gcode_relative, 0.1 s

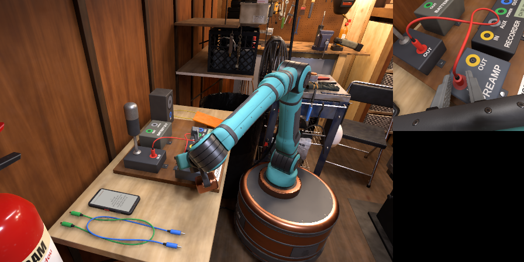R 277 686 84, 66 -33 -67, -45 -89 0, 28. Camera -136 1185 596, 51 -70 -51, -80 -60 2

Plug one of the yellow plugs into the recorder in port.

G91 G1 X-5.5 Y2.0 Z6.2
